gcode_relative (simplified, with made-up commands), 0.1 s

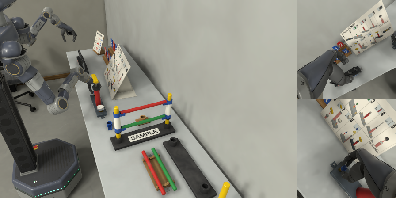R 476 22 60, -1 -1 -100, 94 34 -1, 24, tips 14 25 124, 24 64 125, 7 64 126, -10 42 58, -22 41 52. L 379 358 344, -1 0 -100, -100 1 1, 46, tips 15 -16 124, 23 -77 126, 7 -77 125, -10 -40 66, -21 -39 59. Base. Camera 308 -1421 1012, 31 75 -59, 93 -37 2

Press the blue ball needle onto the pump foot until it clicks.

T1 G91 G1 X0.0 Y0.0 Z0.0 A0.0 B0.0 C0.0 S25.2
T1 M100 (ring) 0.0 -0.5 1.1
